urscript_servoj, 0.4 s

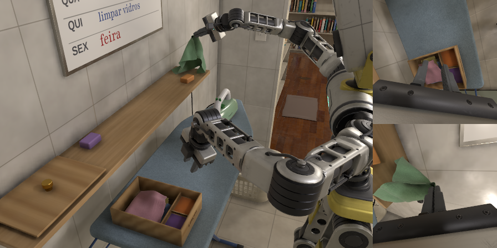R joints 120 53 -103 81 -122 57 -46, 657 -390 1314, 87 -25 -42, 44 2 90, 2. L joints 106 63 -103 109 95 -64 -82, 481 231 1081, 32 -27 -91, -72 56 -42, 30. Torso joints 484. Base. Camera 236 941 1653, 30 -81 -50, -94 -33 -2
servoj([2.0932, 0.9329, -1.8039, 1.4130, -2.1249, 0.9949, -0.7945]) # right
rq_move(251) # right
servoj([1.8499, 1.0982, -1.8040, 1.9042, 1.6560, -1.1146, -1.4349]) # left
rq_move(185) # left
set_torso([0.484])
set_base([0.000, 0.000, 0.0000])

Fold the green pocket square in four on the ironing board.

servoj([2.1596, 0.8643, -1.7482, 1.2552, -1.9654, 1.0945, -0.9530]) # right
rq_move(248) # right
servoj([1.8164, 1.1058, -1.7783, 1.8775, 1.7612, -1.0942, -1.4712]) # left
